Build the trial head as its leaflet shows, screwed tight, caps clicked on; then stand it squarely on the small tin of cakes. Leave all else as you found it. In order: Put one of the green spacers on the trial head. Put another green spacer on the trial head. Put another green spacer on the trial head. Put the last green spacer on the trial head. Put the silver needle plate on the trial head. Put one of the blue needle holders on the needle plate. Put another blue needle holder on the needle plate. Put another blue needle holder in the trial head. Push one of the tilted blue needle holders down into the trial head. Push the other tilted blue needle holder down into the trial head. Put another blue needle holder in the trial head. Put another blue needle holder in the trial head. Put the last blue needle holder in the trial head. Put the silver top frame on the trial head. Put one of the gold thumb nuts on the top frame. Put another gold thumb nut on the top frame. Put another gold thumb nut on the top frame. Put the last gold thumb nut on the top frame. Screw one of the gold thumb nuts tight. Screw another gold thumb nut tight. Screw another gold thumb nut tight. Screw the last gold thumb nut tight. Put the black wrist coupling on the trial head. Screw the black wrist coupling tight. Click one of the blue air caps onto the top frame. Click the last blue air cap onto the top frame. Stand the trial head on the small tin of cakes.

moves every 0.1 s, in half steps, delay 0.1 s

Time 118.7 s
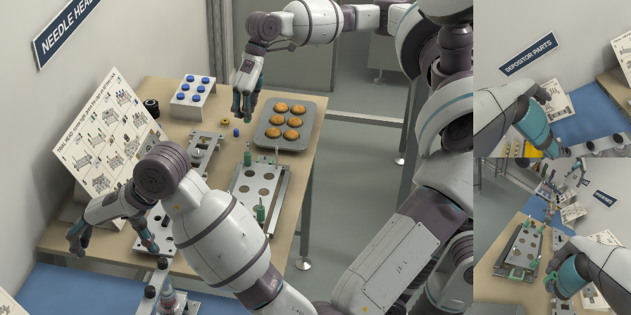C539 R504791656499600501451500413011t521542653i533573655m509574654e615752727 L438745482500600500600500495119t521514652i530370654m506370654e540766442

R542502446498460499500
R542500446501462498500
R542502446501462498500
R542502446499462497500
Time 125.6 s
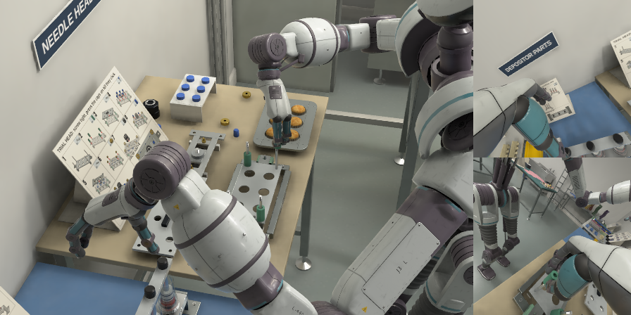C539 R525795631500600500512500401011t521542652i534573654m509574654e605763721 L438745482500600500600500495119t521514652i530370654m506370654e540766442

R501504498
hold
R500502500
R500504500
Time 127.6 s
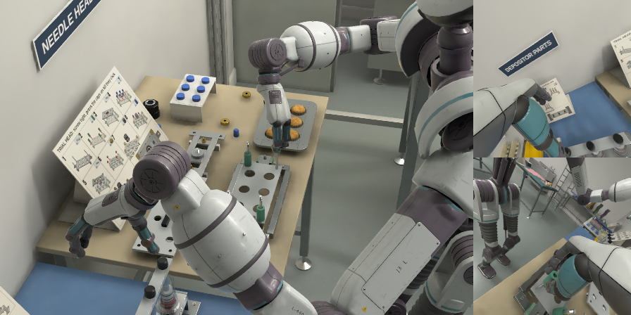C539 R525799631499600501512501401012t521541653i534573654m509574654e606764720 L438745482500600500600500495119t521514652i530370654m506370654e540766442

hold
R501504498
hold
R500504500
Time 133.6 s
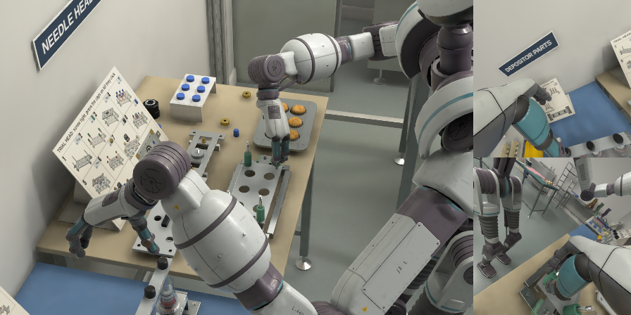C539 R525813631500600500512500401012t521541653i533573654m509574654e609768718 L438745482500600500600500495119t521514652i530370654m506370654e540766442

R500516500t501502500i500499500m500499500
R501510498t501500500i500501500m500500499
Rt501499500
Ri500501500m500501500
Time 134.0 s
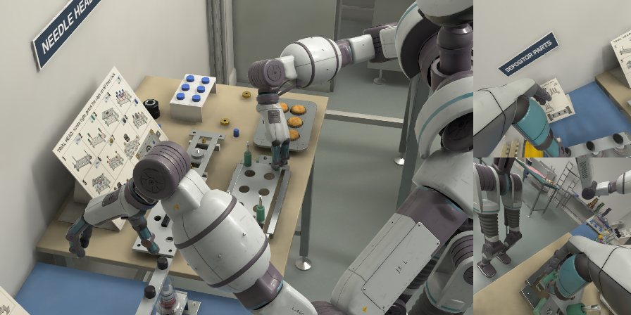C539 R525816631500600500512500401013t521540653i534573654m509574654e609769718 L438745482500600500600500495119t521514652i530370654m506370654e540766442

Rt500499500i500501500m500502501
Rt500497500i500504500m500504501
Rt500493500i500509500m500508500
Rt500491500i500511500m500509500
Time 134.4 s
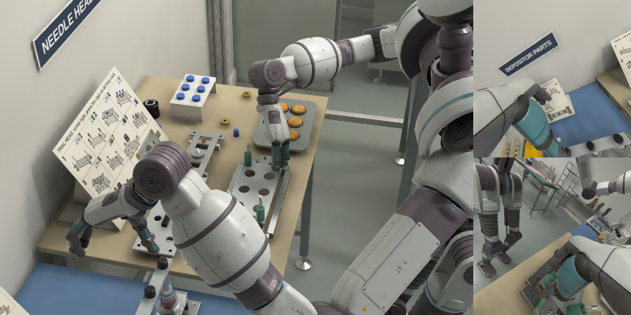C539 R525816631500600500512500401019t521538653i534576654m509578654e609769718 L438745482500600500600500495119t521514652i530370654m506370654e540766442

Rm500507500
R499498502
R499494502
R500494500
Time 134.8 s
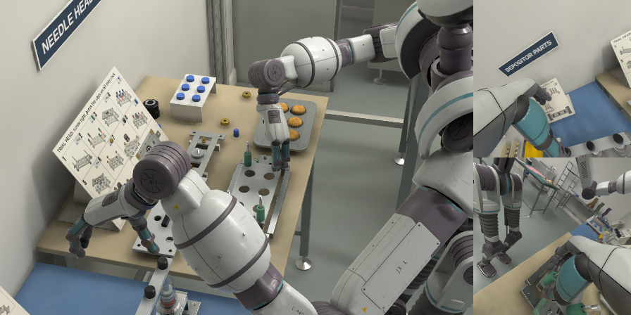C539 R525815631500600500512500401035t521530653i534586654m509586654e609769718 L438745482500600500600500495119t521514652i530370654m506370654e540766442

R501488498
R501474498
R500458500
R500442500
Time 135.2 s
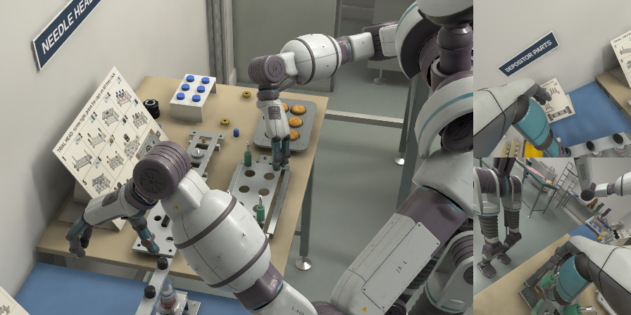C539 R525811631500600500512500401036t521530653i534586654m509586654e609768718 L438745482500600500600500495119t521514652i530370654m506370654e540766442

R500432500
R500430500
R500438500
R500452500
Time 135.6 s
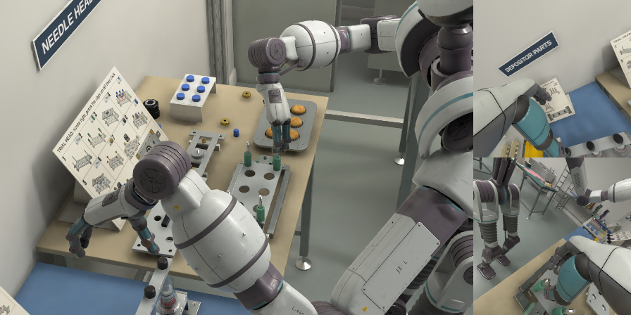C539 R525797631500600501512501401036t521530653i534586654m509586654e606763721 L438745482500600500600500495119t521514652i530370654m506370654e540766442

R500466500
hold
hold
R500500500
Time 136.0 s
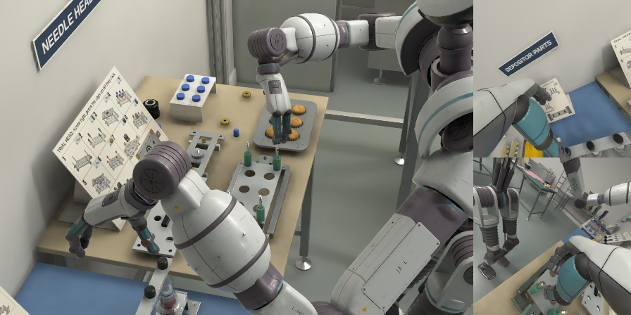C539 R525791631500600500512500401036t521530653i534586654m509586654e604761722 L438745482500600500600500495119t521514652i530370654m506370654e540766442

hold
R500500500 B500501500
B499505498
B498511496
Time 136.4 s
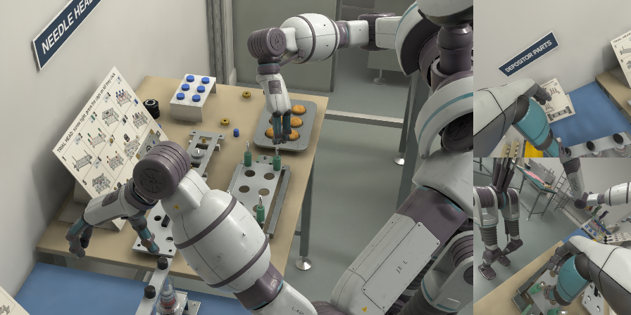C539 R525791631500600500512500401036t521530653i534586654m509586654e604761721 L438745482500600500600500495119t521514652i530370654m506370654e540766442

B497518495
B496524493
B495529492
B495532490
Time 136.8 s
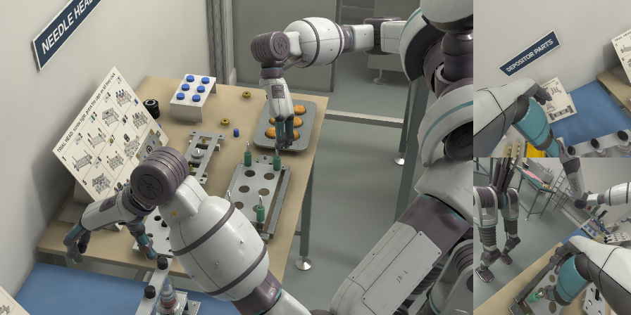C539 R527791625500600500510500401036t521530653i534586654m509586654e607761715 L437745477500600500600500493119t521514652i530370654m506370654e538766436

B495534490
B495534490
B495533490
B495531490
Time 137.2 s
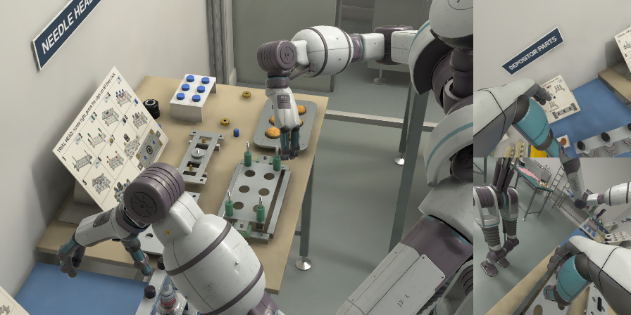C539 R530791612500600500507500400036t521530653i534586654m509586654e613761701 L436745468500600500599500490119t521514652i530370654m506370654e536766424

B495527492
B496522493
B497517495
B499510497
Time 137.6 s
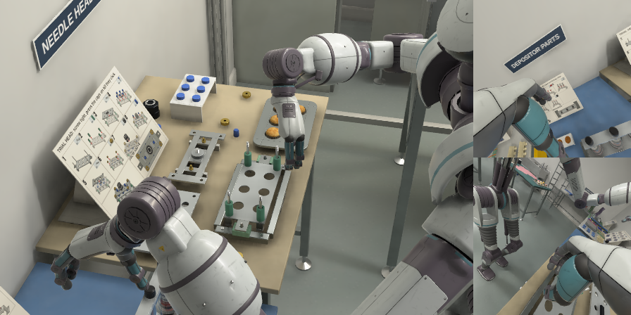C539 R533791603500600501505501400036t521530653i534586654m509586654e618761689 L435745460500600501599500487119t521514652i530370654m506370654e534766414

B498504498
B491503491
B477508479
B463514466
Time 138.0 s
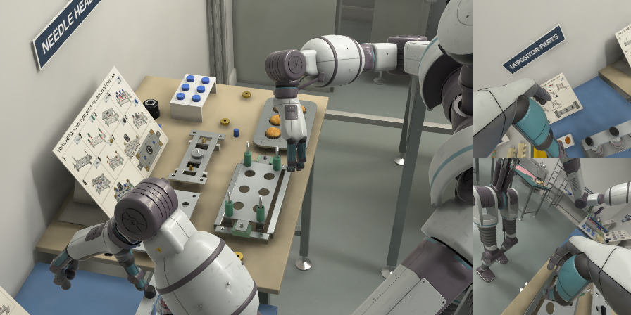C539 R536791603501600500503500400036t521530653i534586654m509586654e621761685 L435746463501600500599499485119t521514652i530370654m506370654e534766412

B453518457
B448520453
B450520454
B457517461
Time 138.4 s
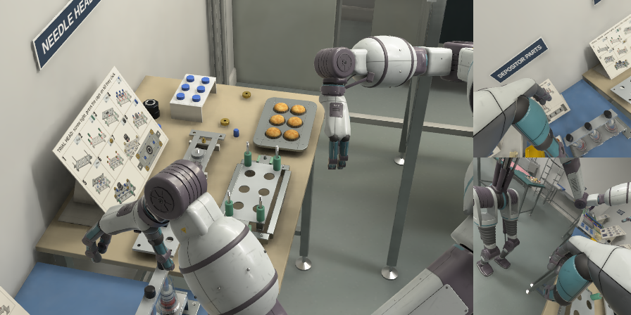C539 R567790603500600500490500401036t521530653i534586654m509586654e658761675 L449744476500600500596500473119t521514652i530370654m506370654e538766415

B469512471
B485506485
hold
hold
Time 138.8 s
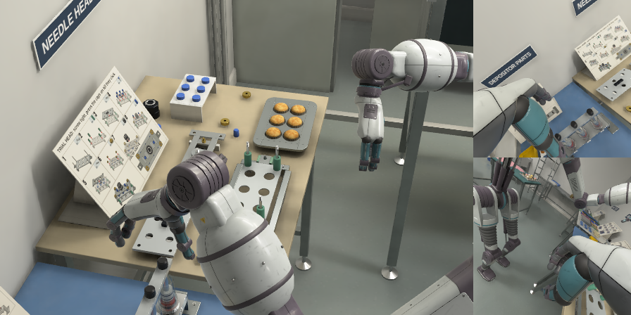C539 R584790600499600501482500402036t521530653i534586654m509586654e685761664 L457744483500600500594501466119t521514652i530370654m506370654e541766416

hold
hold
hold
hold
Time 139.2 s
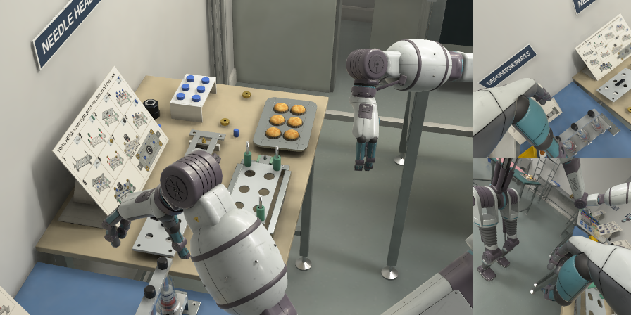C539 R581791602500600500483500402036t521530653i534586654m509586654e684761665 L455745484500600500594500466119t521514652i530370654m506370654e541766416

hold
hold
hold
L500502504
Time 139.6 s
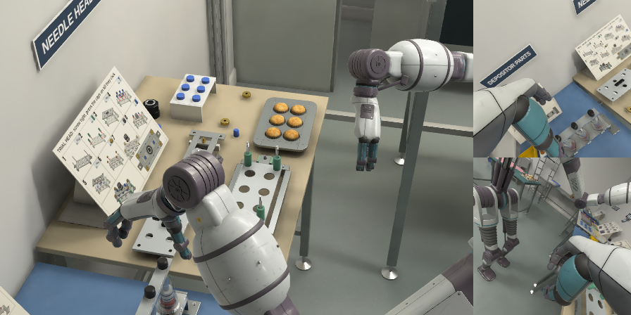C539 R582791601500600500483500402036t521530653i534586654m509586654e684761665 L455745484500600500594500466119t521514652i530370654m506370654e541766416

L501512520
L500526540500498500500
L495542566
L492550583500498500500
